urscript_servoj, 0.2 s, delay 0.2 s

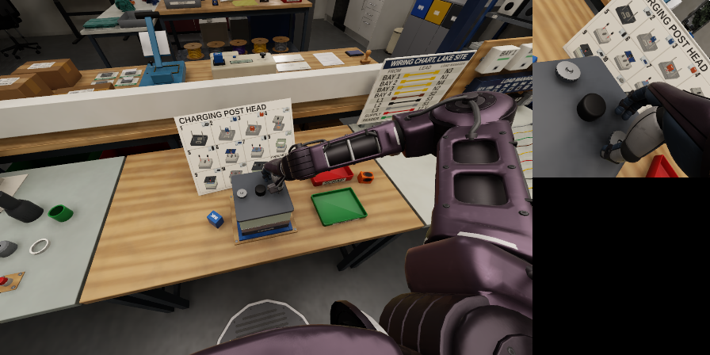R joints 99 47 -125 121 38 -47 79, 475 -118 159, 0 0 -100, 94 34 0, 44, tips 12 9 105, 20 65 105, 5 66 106, -8 34 53, -18 33 49. Torso joints 733. Base. Head -13 52. Camera 124 -19 648, 61 -13 -78, -22 -98 0
servoj([1.7258, 0.8223, -2.1856, 2.1048, 0.6652, -0.8246, 1.3849])
rq_move(115)
set_thumb([0.012, 0.009, 0.105])
set_index([0.020, 0.065, 0.105])
set_middle([0.005, 0.066, 0.106])
set_ring([-0.008, 0.034, 0.053])
set_little([-0.018, 0.033, 0.049])
set_torso([0.733])
set_base([0.000, 0.000, 0.0000])
set_head([-0.2210, 0.8990])

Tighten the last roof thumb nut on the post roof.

servoj([1.7257, 0.7803, -2.1742, 2.0074, 0.7247, -0.7727, 1.3380])
rq_move(135)
set_thumb([0.013, 0.015, 0.104])
set_middle([0.005, 0.067, 0.105])
set_ring([-0.008, 0.034, 0.055])
set_base([0.000, 0.000, -0.0003])
